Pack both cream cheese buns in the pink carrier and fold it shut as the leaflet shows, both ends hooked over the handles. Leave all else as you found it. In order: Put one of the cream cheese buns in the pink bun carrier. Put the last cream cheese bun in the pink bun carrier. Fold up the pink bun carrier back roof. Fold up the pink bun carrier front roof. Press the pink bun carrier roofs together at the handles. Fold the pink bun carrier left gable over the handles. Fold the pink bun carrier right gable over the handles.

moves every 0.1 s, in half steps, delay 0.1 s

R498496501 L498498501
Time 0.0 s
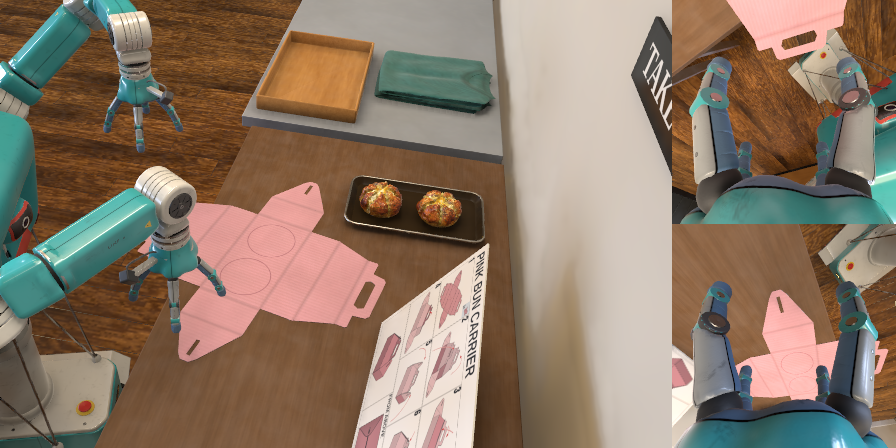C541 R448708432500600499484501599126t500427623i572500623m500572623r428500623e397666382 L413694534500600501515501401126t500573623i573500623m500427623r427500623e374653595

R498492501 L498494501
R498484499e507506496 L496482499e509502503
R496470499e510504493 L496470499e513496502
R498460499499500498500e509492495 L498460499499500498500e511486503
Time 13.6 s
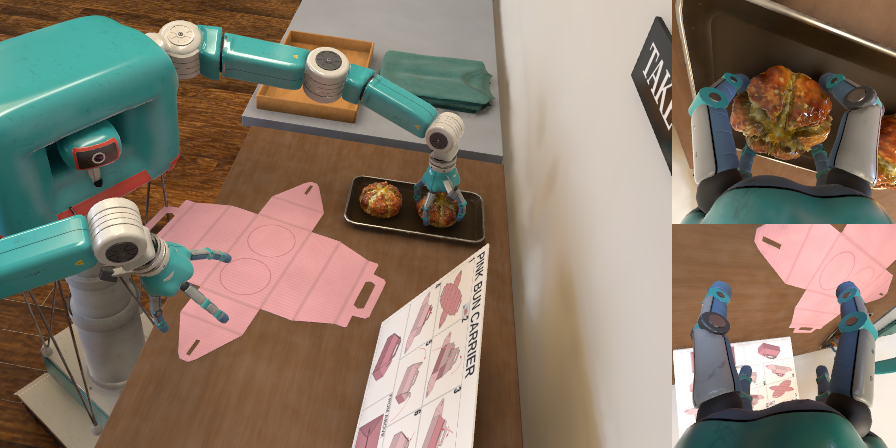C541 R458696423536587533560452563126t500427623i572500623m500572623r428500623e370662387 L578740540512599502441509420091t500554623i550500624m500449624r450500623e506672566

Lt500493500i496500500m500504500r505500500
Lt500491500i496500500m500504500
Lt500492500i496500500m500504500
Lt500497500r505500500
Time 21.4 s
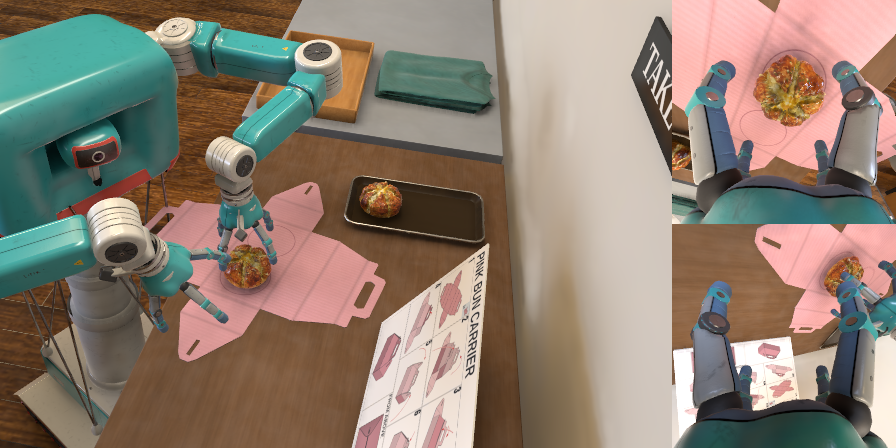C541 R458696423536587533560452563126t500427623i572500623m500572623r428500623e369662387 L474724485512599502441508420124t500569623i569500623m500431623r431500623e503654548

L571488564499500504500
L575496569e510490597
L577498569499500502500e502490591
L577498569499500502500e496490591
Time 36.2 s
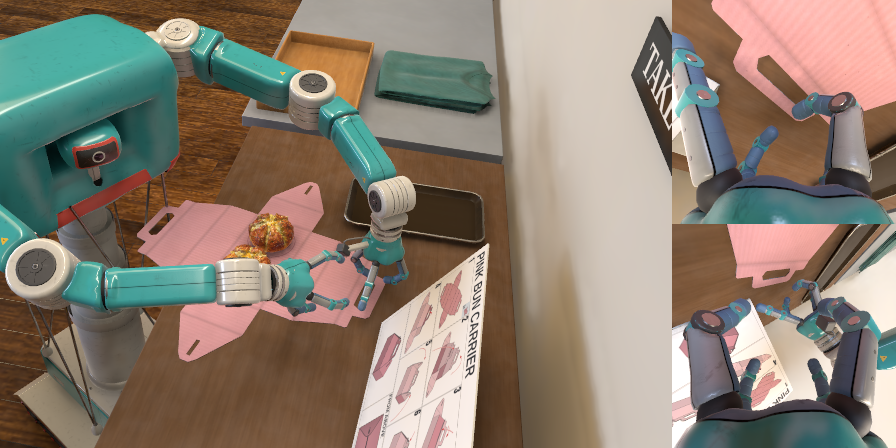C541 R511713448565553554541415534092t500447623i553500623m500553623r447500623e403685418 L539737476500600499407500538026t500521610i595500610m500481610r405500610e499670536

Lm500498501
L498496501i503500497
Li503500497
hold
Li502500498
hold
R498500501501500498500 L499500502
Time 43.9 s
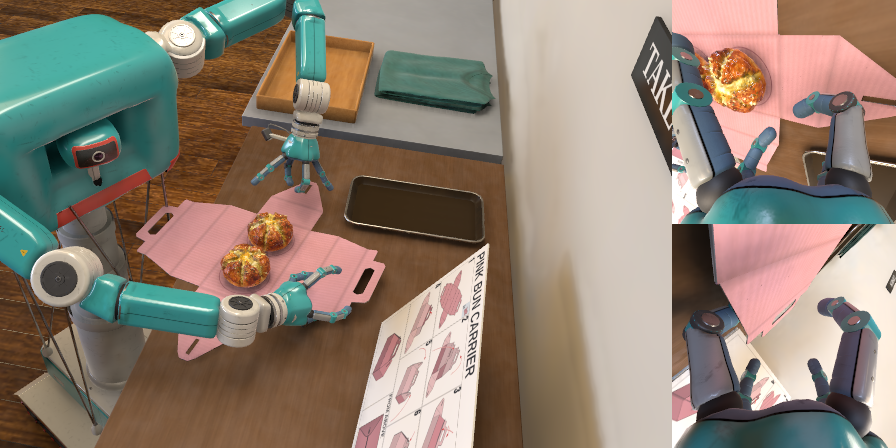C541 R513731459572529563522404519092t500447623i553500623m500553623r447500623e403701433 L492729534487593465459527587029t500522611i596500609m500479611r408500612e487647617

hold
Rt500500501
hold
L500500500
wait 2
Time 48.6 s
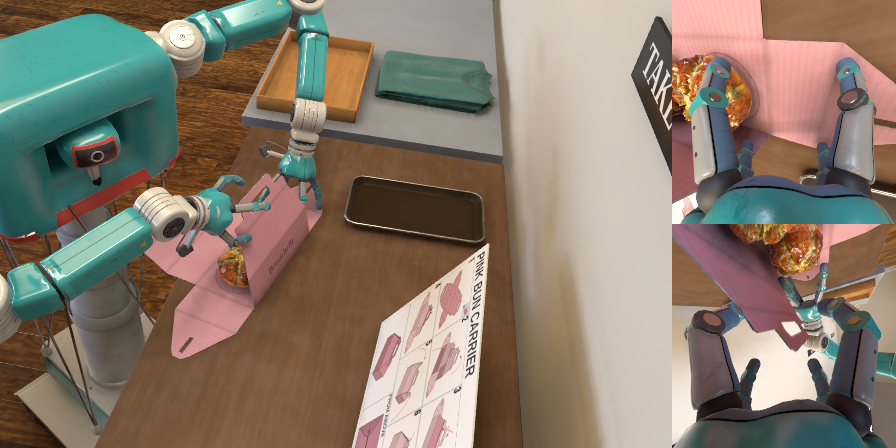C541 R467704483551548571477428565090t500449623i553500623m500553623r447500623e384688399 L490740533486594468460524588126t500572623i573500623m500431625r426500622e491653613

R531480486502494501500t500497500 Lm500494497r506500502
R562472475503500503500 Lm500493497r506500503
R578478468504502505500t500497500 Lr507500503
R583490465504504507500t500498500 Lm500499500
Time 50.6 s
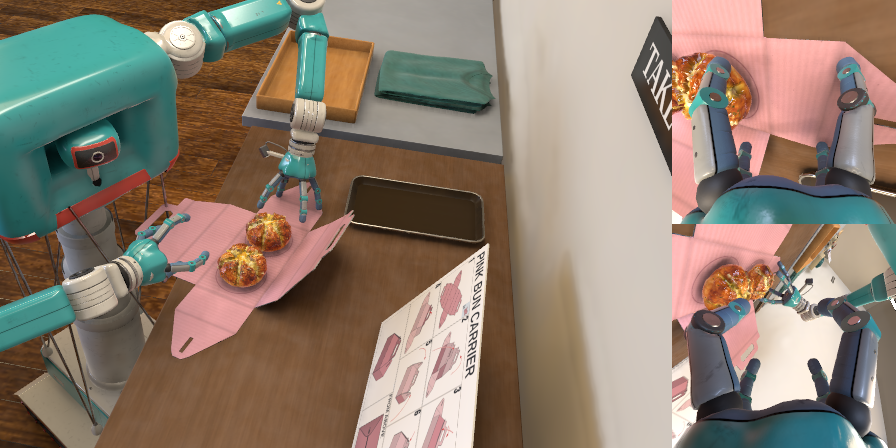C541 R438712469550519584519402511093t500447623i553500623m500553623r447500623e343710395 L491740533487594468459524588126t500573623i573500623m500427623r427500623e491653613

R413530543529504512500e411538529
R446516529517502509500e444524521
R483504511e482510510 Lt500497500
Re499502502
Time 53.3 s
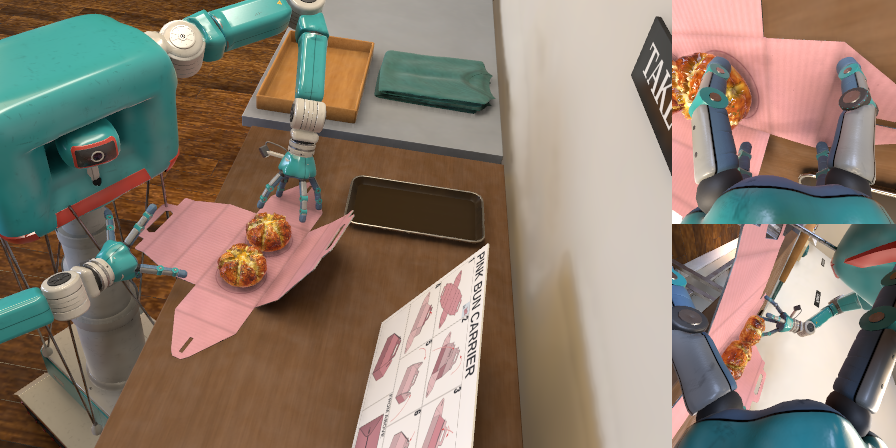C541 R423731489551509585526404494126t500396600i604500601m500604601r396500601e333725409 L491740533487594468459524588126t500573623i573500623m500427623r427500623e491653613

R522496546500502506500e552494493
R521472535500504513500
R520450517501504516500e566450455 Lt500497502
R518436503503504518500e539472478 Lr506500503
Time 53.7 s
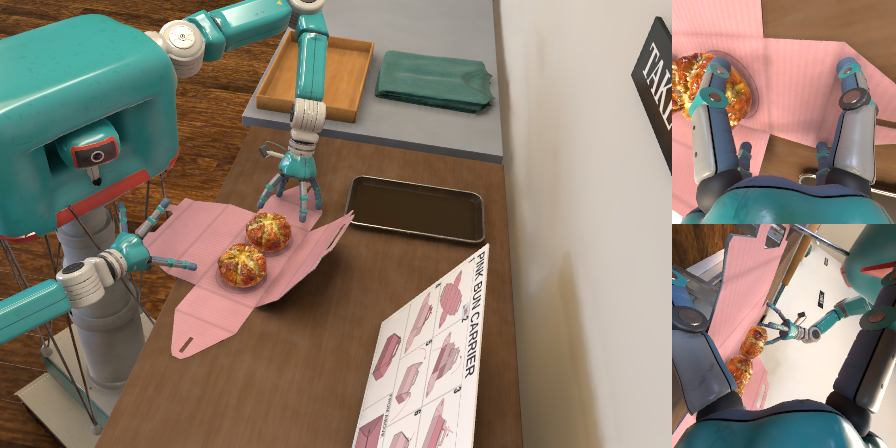C541 R427729498552511585531405493126t500396600i604500601m500604601r396500601e346719404 L491740533487594468459524588126t500573623i573500623m500427623r427500623e491653613

R522434496504506522500e520500502
R531436491504510526500 Lt500497501
R543442485505512530500
R551450481506512534500
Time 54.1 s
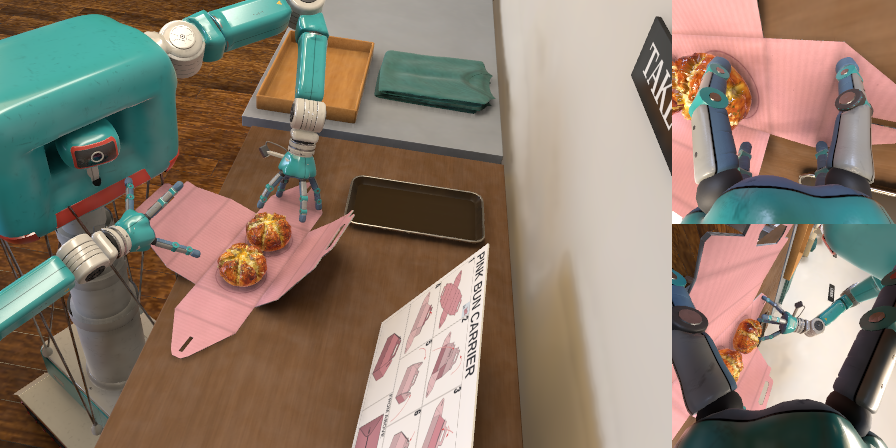C541 R431717496554517583544411490126t500395599i604500601m500604601r396500601e350719404 L491740534487594468459524588126t500572624i573500623m500427623r428500624e491653613

R554458480508514535500
R558464476510514534500 Lr506500502
R559470474510514534500
R560474471508516535500 Lt500498500
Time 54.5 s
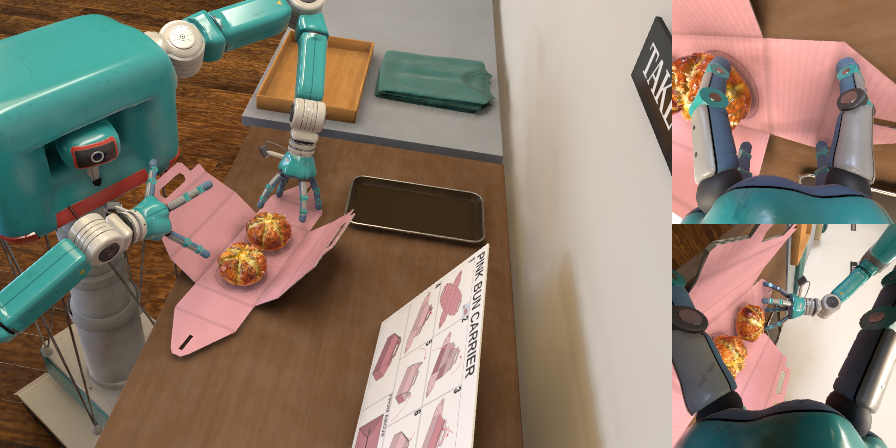C541 R444708490556528578566428479126t500395599i604500600m500604600r396500600e363715405 L491740534487594468459524588126t500573624i573500623m500427623r428500624e491653613

R562482471508516533500
R564488468510516533500 Lr506500501
R563494466510518533500
R561498467508520533500t500499499
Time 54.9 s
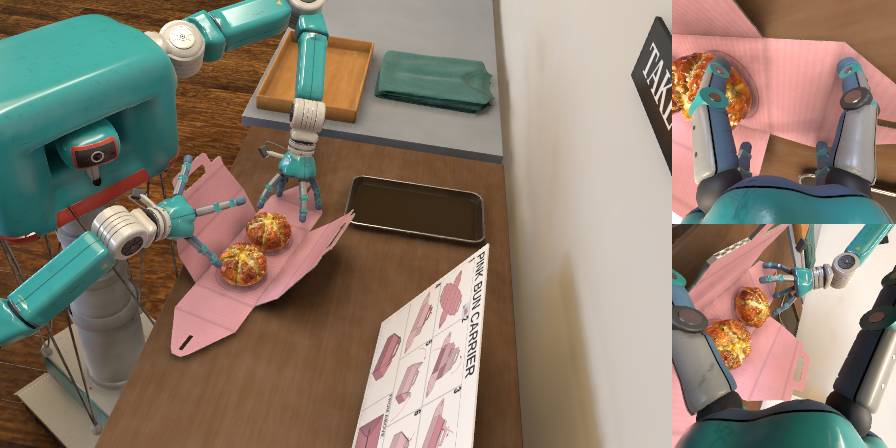C541 R457705483556537574578448466126t500395599i604500600m500604600r396500600e373709405 L491740533487594468459524588126t500573623i573500623m500427623r428500623e491653613

R559504468505518532500 Lr506500502
R559510468505518532500
R557516466505520532500
R553520467505520532500t500498497
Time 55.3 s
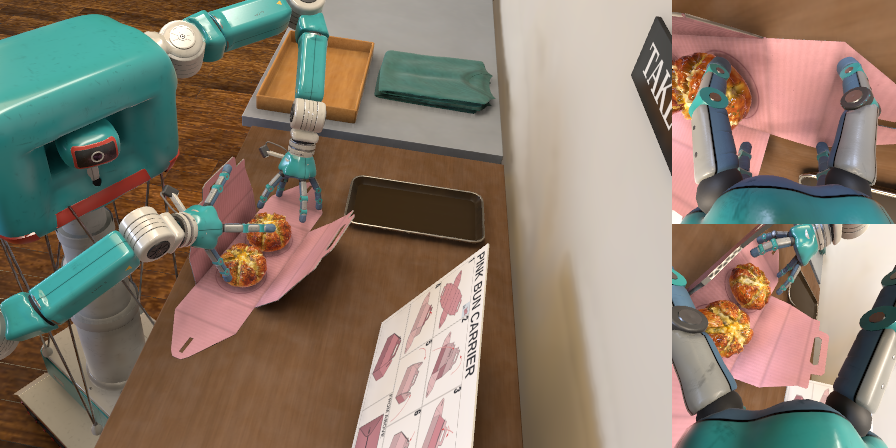C541 R470707476556547568583470453126t500396600i604500600m500604600r396500600e381704406 L491740533487594468459524588126t500573623i573500623m500427623r427500623e491653613

R550526471506514534500 Lt500497502
R548532477506510534500 Lr506500503
R545536482504504534500
R538540489503500537500
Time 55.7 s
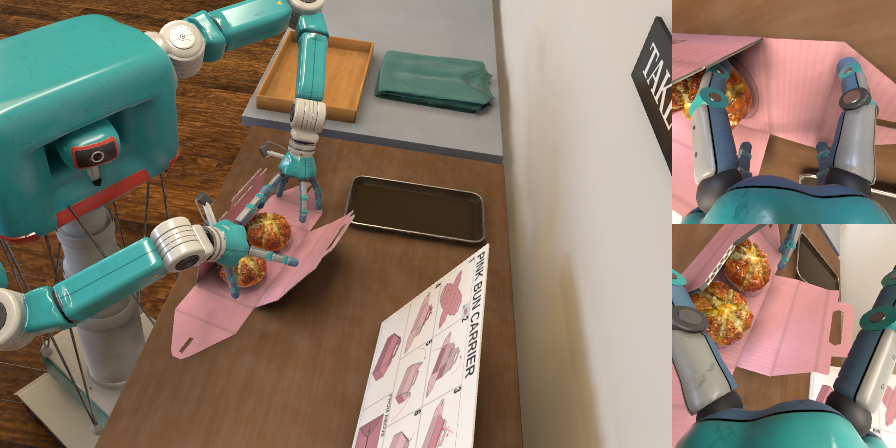C541 R480713469549558566583493444126t500395599i604500600m500604600r396500600e389699410 L491740533486594468459524588126t500573623i573500623m500427623r427500623e491653613

R531540493499496538500
R524540497496492537500 L497516503r505500502
R515534502502490533500 Li503500499
R504530507509490531500
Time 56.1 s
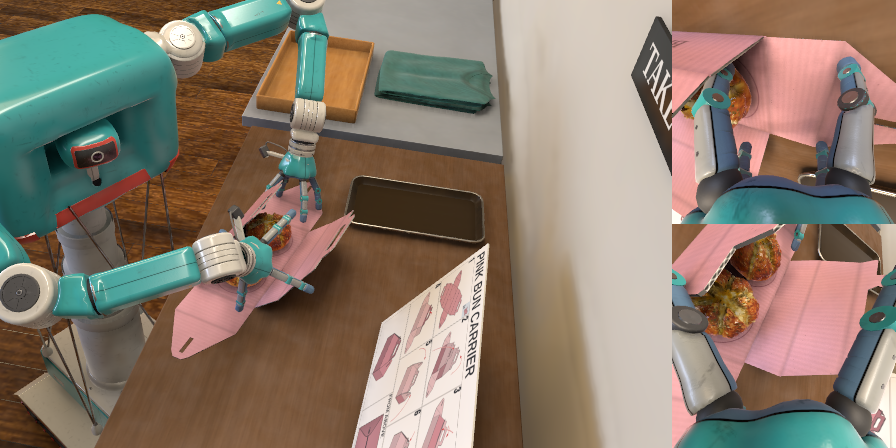C541 R485722468528568568584517449126t500395599i604500600m500604600r396500600e400693419 L491740533487594468458524588126t500573623i570500624m500427623r428500624e491653613

R493522512514492527500 Li505500498r504500502
R482514516518496524500 Li505500498
R465504517518502520500 Li505500498
R452494521517506514500 Li505500498
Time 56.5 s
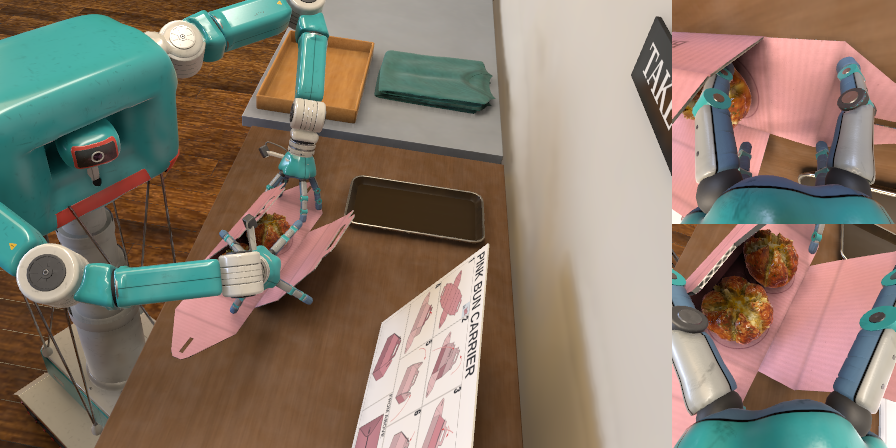C541 R481726471511563577581539456126t500395599i604500600m500604600r396500600e402694423 L491740533487594468459524588126t500573623i572500624m500427623r428500624e491653613

R458484521508502500500 Li504500498
R473478523500492485500 Li500500499r504500501
R486476523494482479500m500502498 Li498500500
R493476525490478474500 Lt500498500i498500501
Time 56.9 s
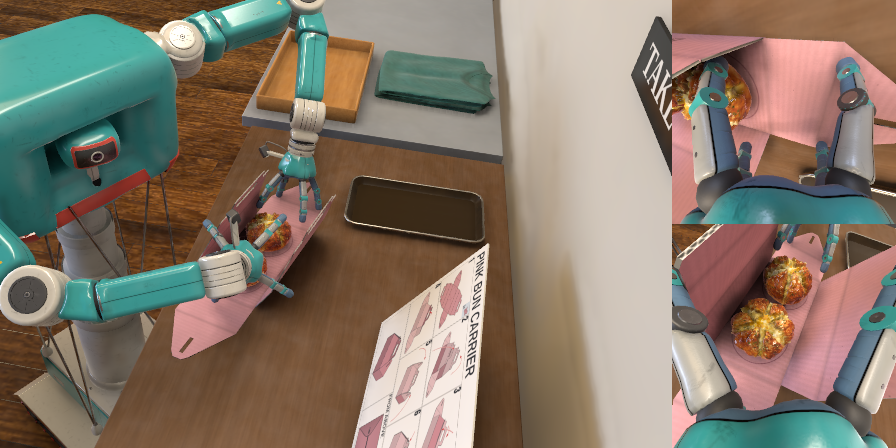C541 R473723474512560579583538459126t500395599i604500600m500604600r396500600e397699418 L491740534487594468459524588126t500573623i575500622m500427623r428500624e491653613

R493476525488476472500
R493474525487478470500m500503496
R495472525489482472500m500503496
R496468520490488474500
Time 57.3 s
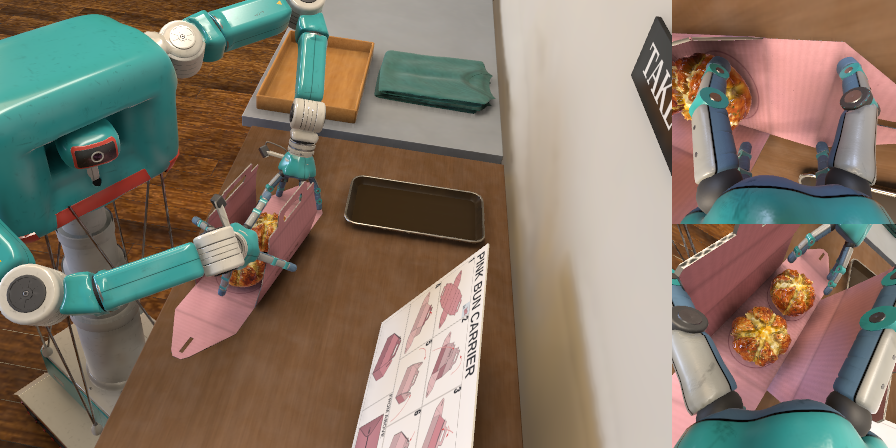C541 R471718479512564576595516472126t500395599i604500600m500604600r396500600e397697418 L491740533487594468459524588126t500573623i573500623m500427623r427500623e491653613

R496456516491504478500m500503496e489488478
R497446511495520483500e482488468
R498460507499520490500
R501482504m500503495 Lt500497501
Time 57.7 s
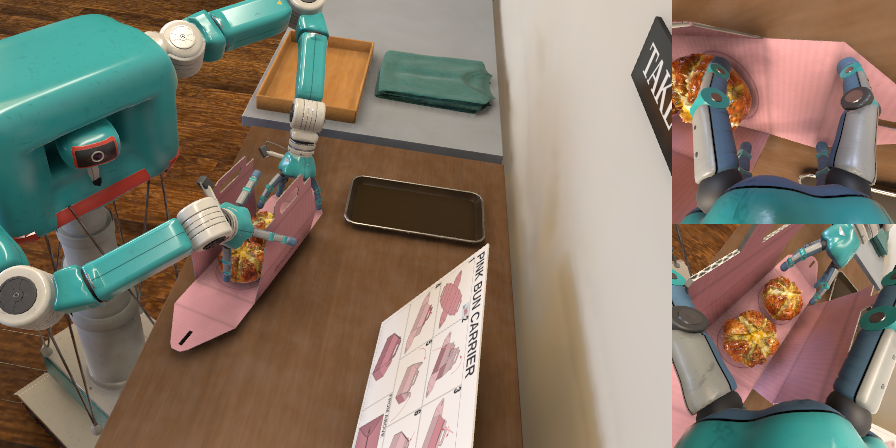C541 R470708482526565572594500466126t500395599i604500600m500604600r396500600e394695413 L491740534487594468459524588126t500573623i573500623m500427623r427500623e491653613

Lt500497502
R502498501500500500500
Rt500500501m500500499
Rt500503504i501500499m500498503r499500499 Lt500496502
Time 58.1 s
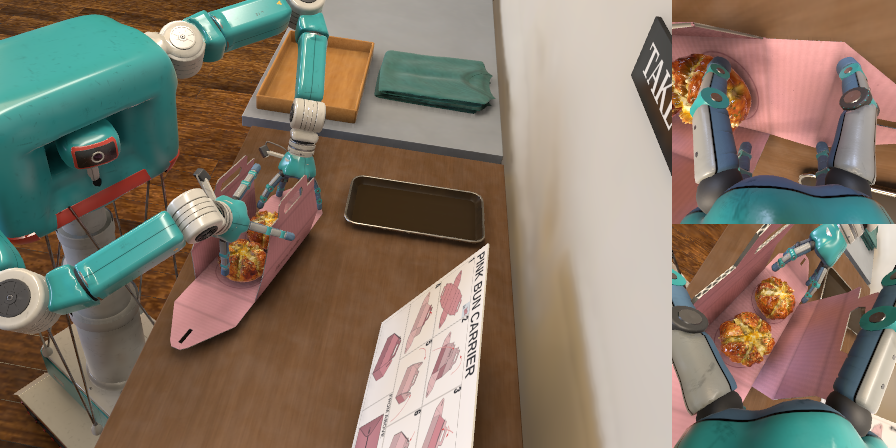C541 R471707482528564572593500464126t500395599i604500600m500605599r396500600e394695413 L491740534487594468459524588126t500573623i573500623m500427623r427500623e491653613

Rt500511512i498500502m500489511r502500502
R501500504t500520517i495500506m500478518r505500506
Rt500525518i494500506m500473519r506500506
Rt500522513i495500505m500477514r505500505 Lt500497501
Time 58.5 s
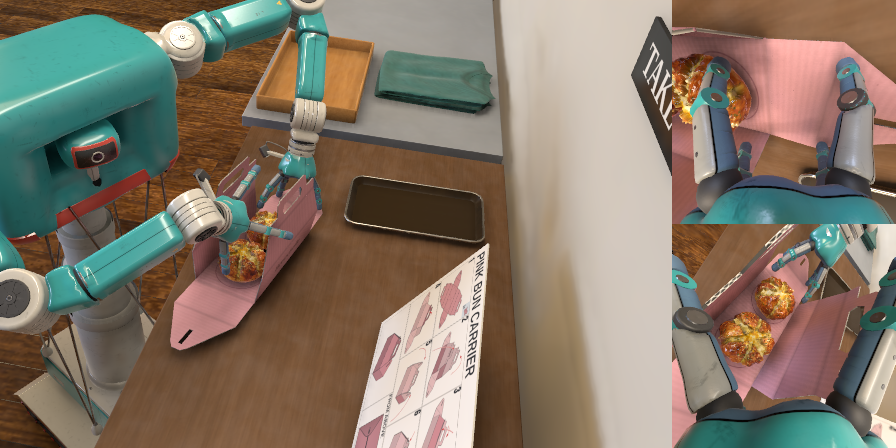C541 R471707481528564572593500464126t500405610i601500604m500595609r399500604e394695413 L491740534486594468459524588126t500572624i573500623m500427623r427500623e491653613

Rt500513507
Rt500508504m500491504
Rt500505503m500494503
Rt500504501
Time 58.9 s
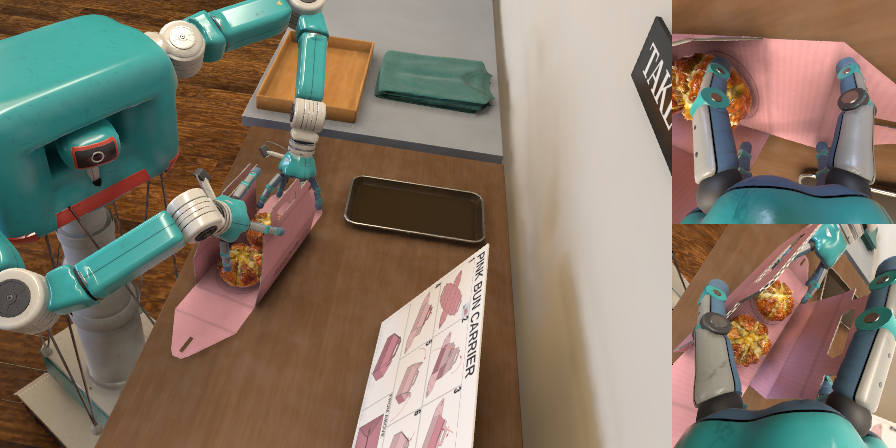C541 R471707482528564572593500464126t500426623i596500608m500574622r404500608e394695413 L491740534486594468459524588126t500573623i573500623m500427623r427500623e491653613

hold
hold
R499500502500502500500t500502500m500496501
R494502502t500507502i497500502m500488503r503500502
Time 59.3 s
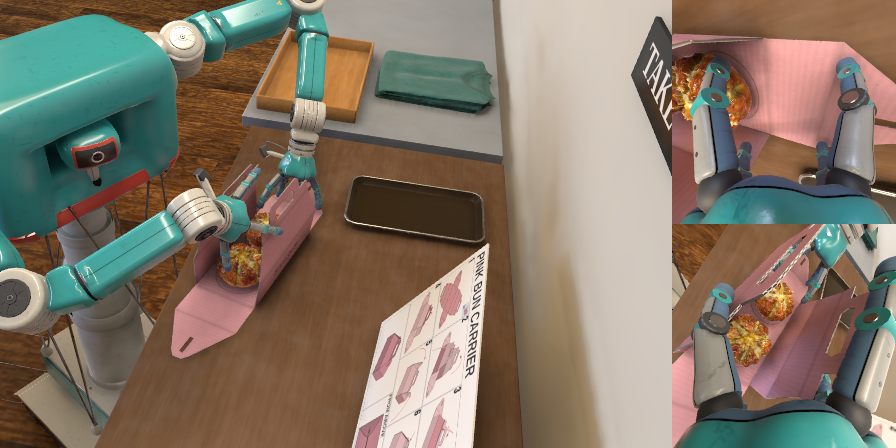C541 R471708482528564571593500464126t500430624i596500609m500571624r404500609e394695413 L491740534487594468459524588126t500573623i573500623m500427623r427500623e491653613

R494502502500502500500t500513503i495500504m500480504r505500504
R494502502500504500500t500514504i495500504m500480504r505500504
Rt500512501i495500504m500484501r505500504 Lt500498501
Rt500509500i495500504r505500504
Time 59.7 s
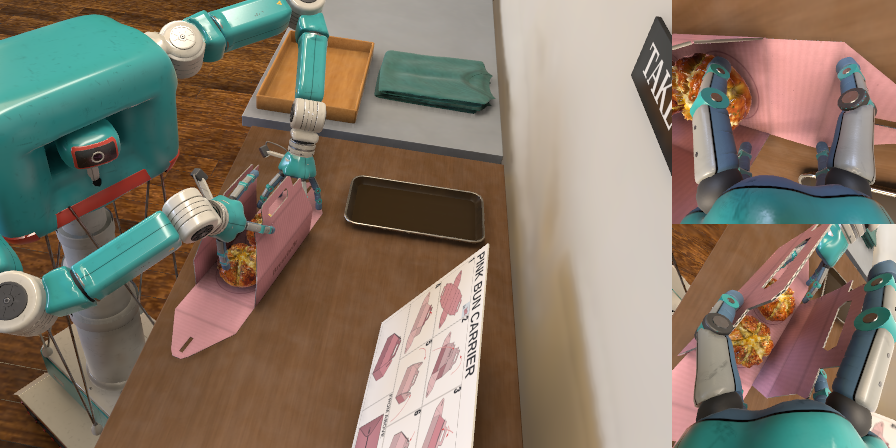C541 R469708482530564571592499462098t500442627i592500612m500553628r408500612e393696412 L491740534487594468459524588126t500573623i573500623m500427623r427500623e491653613

R501498502t500507499i494500504m500493499r506500504
Rt500508498i494500504m500493498r506500504
Rt500508498i494500504m500491497r506500504 Lr504500501
Rt500510497i494500503m500489496r506500503 Lt500498500
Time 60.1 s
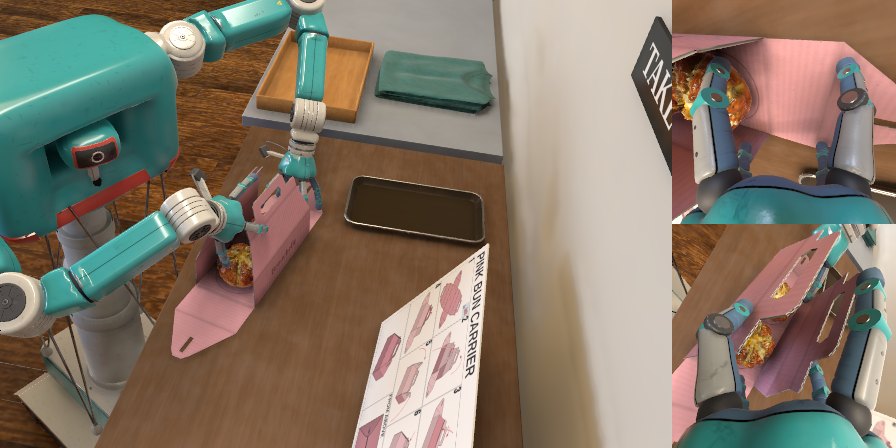C541 R469708482530564571592500462079t500452626i585500617m500545627r415500617e393696412 L491740533487594468459524588126t500573623i573500623m500427623r427500623e491653613

Rt500516496i494500503m500482494r506500503
Rt500521494i494500503m500479493r506500503
Rt500520495i495500502m500481494r505500502 Lt500498501r504500502
Rt500515496i496500502m500485495r504500502
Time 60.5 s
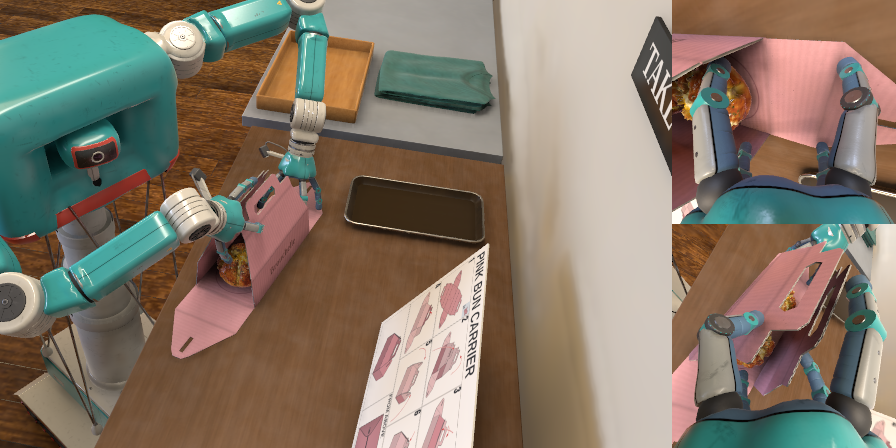C541 R469708482530564571592499462043t500470621i578500620m500527621r422500620e393696412 L491740533487594468459524588126t500573623i573500623m500428623r427500623e491653613

Rt500510499m500488497
Rt500508499m500488497 Lm500499500r504500502
Rt500508498m500488496 Lt500498501
Rt500509497m500487496 Lt500497501r504500502
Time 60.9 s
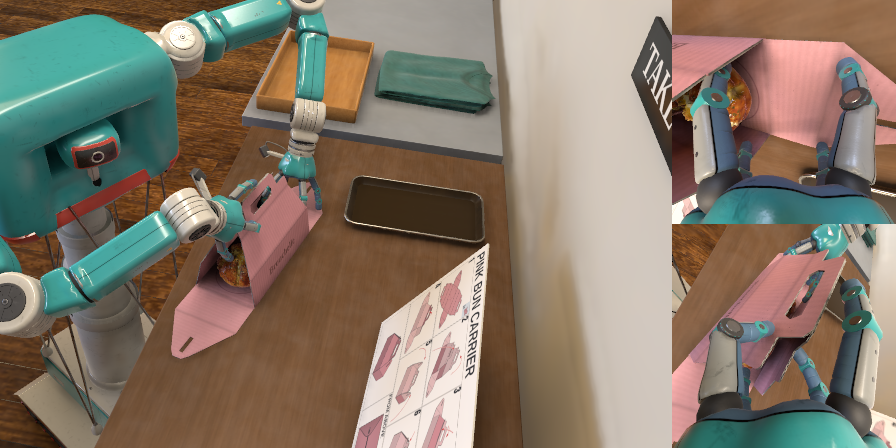C541 R469708482530564571592499462030t500478621i575500622m500521620r425500622e393696412 L490740534486594468459524588126t500572623i573500623m500429624r427500623e491653613

Rt500509497
Rt500509497 Lt500497502m500497499
Rt500510497m500488495
Rm500487495 Lt500496502m500496498
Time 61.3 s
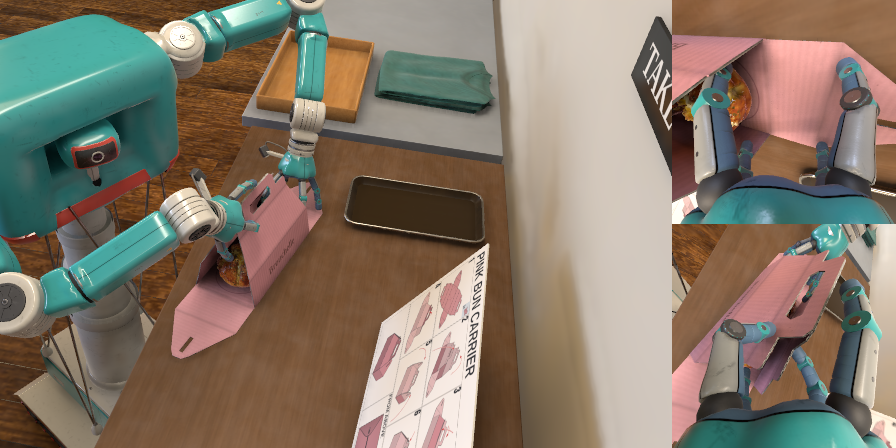C541 R469708482530564571592499462025t500479621i575500622m500518621r425500622e393696412 L490740534487594468460524588126t500572623i572500624m500429624r427500623e491653613

Rt500510496 Lm500495498
Rt500510496m500486494 Li502500499
Rt500511496 Lt500497501
Lm500494497
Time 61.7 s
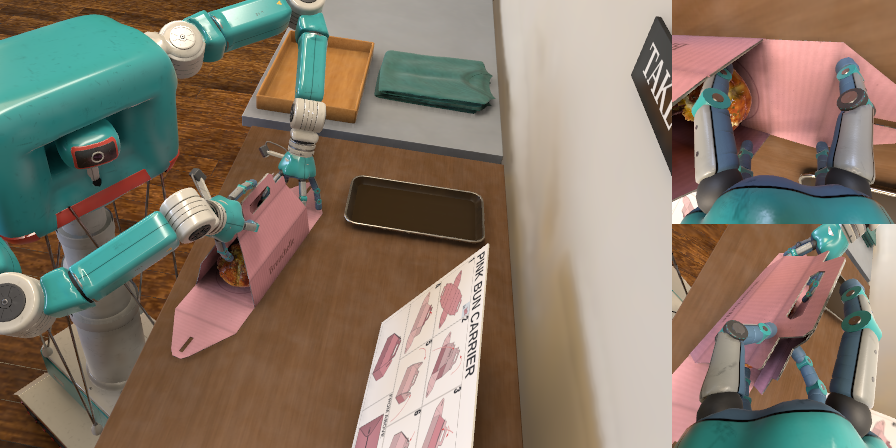C541 R469708482530564571592499462023t500481621i575500622m500517621r425500622e393696412 L490740534486594468459524588126t500572624i571500624m500430624r427500623e491653613

Rt500509496m500489495 Lm500493497
Rt500504498m500495498 Li503500498
Rt500503499m500497499 Lt500498500i504500498m500492496
Ri501500500r499500500 Lt500498501r504500501
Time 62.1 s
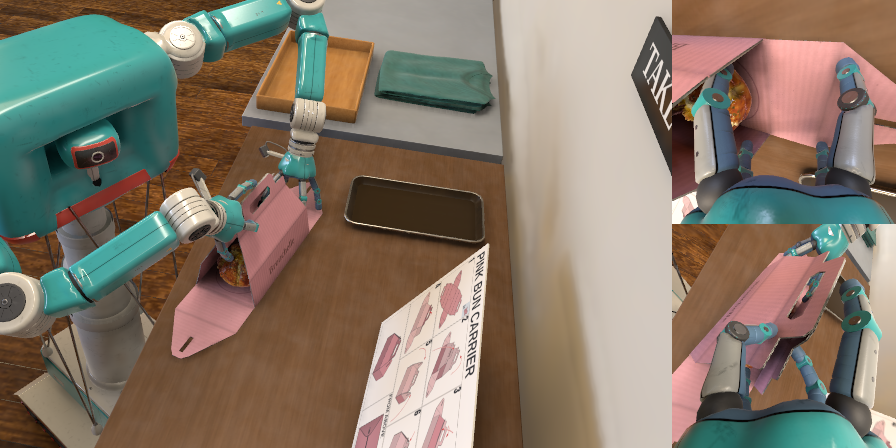C541 R469708482530564571592499462024t500481622i575500622m500518621r425500622e393696412 L490740534486594468459524588126t500572624i571500624m500429624r427500623e491653613

Rt500506498m500493498 L499516502492500502500t500498501m500492496
Rt500508497m500490496 Li504500498
Rt500509496m500488495
Rt500510495i499500500m500486493r501500500 Lm500492496
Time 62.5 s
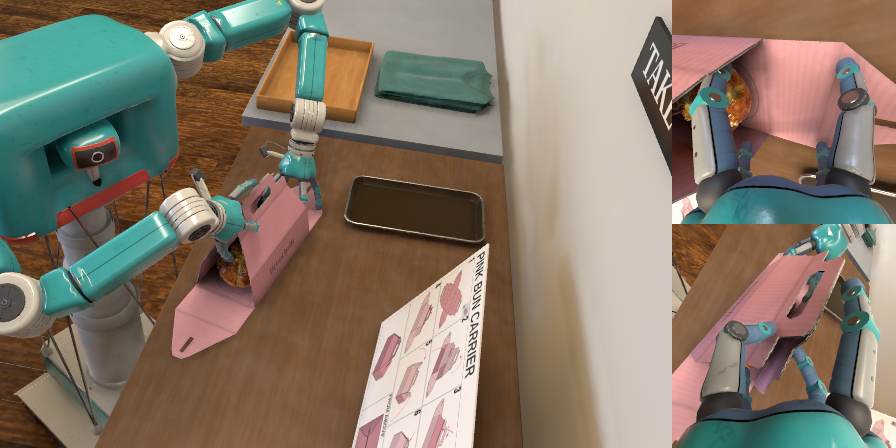C541 R469708482530564571592499462026t500480623i576500622m500519622r424500622e393696411 L491740534486594468459524588126t500572623i572500623m500428623r427500623e491653613

Rt500512495m500484493 Li504500498
Rm500484492 Li505500498
Rt500512495 Lm500491496
Rm500484493 Lr505500502
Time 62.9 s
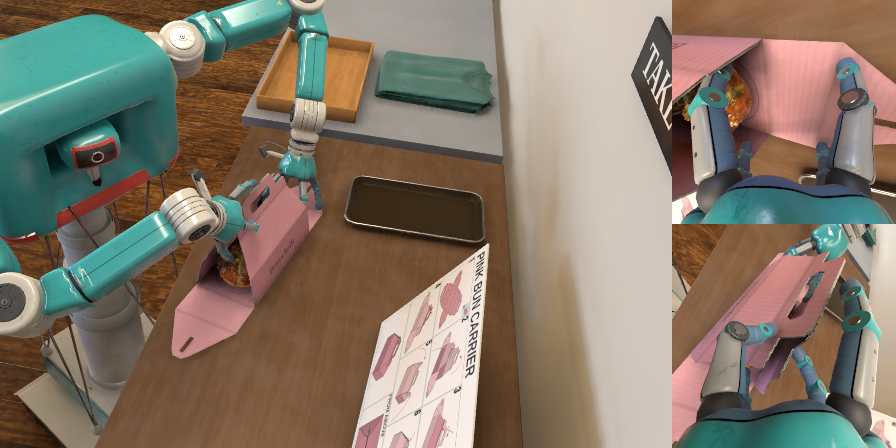C541 R469708482530564571592499462023t500481622i575500622m500517621r425500622e393696412 L491740534486594468459524588126t500572623i572500623m500429623r427500623e491653613

Rt500509496m500487494 Lt500499500
Rt500505498m500493498
Rt500504499m500495499
Rt500505498i501500500m500494498r499500500 Lm500490496
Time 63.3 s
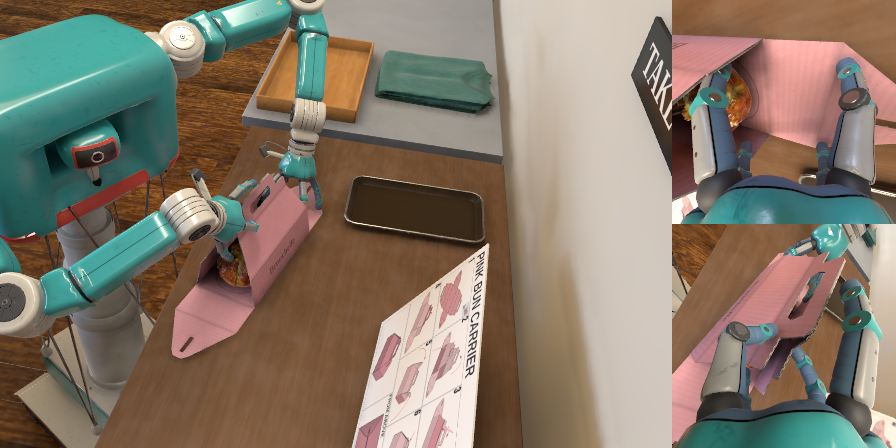C541 R469708482530564571592499462023t500481622i575500622m500518622r425500622e393696411 L491740534486594468459524588126t500572623i573500623m500428623r427500623e491653613

Rt500507497m500491496
Rt500508496m500489495 Lt500498501
Rt500510495i499500500m500487493r501500500
Rt500511495m500485493
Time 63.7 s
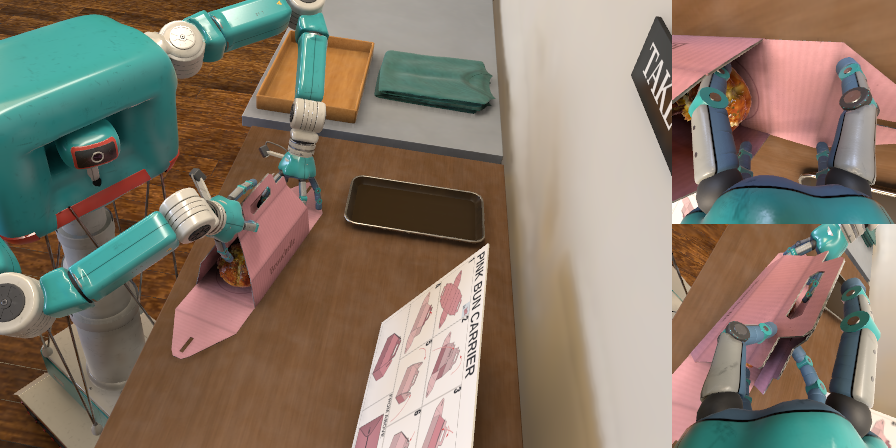C541 R469708482530564571592499462024t500481623i576500622m500519622r424500622e393696411 L491740534486594468459524588126t500572623i573500623m500427624r427500623e491653613

Rt500512494m500483491 Lt500497501
Rt500512494
Rt500512494 Lm500491495
Rt500509496m500488494 Lt500497502i504500499
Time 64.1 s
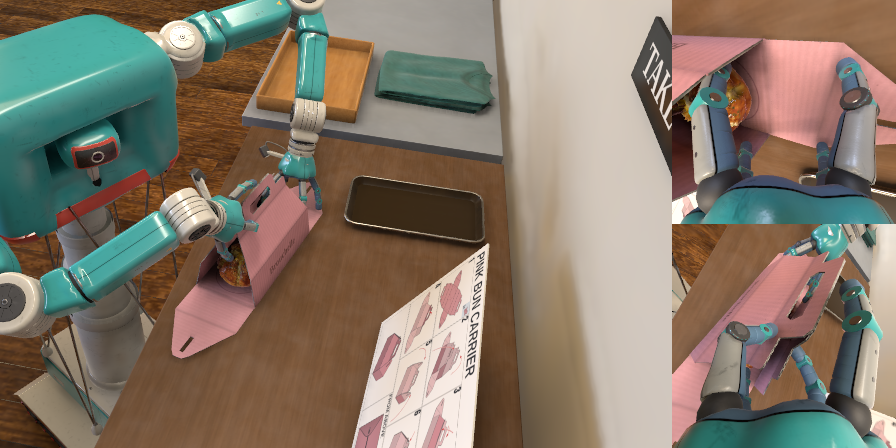C541 R469708482530564571592499462022t500482622i575500622m500517622r425500622e393696412 L490740534486594468459524588126t500572623i573500623m500428624r427500623e491653613

Rt500505498m500494498 Lt500496502
R502500501t500504499i501500500m500495499r499500500 Lm500490495
R502506501m500494498 Lr506500503
R501512504t500507497m500491496
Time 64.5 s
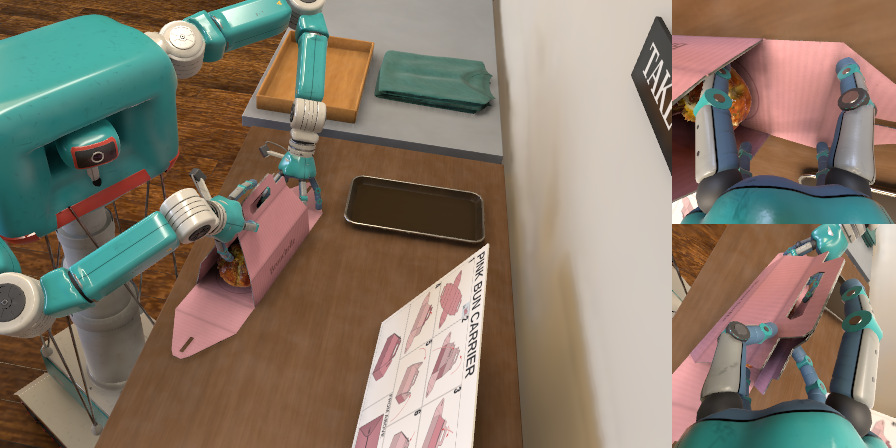C541 R469708482530564571592499462024t500481623i576500622m500518622r424500622e393696412 L491740534486594468459524588126t500572623i574500623m500427623r427500623e491653613

R501518504t500509496m500489495 L499514502i502500499
R503522503499500502500t500509496m500487494 L499512502
R502524501t500509496i499500500m500486494r501500500 L499504504492502502500
R501526502t500508496m500487494 L500496513i502500498
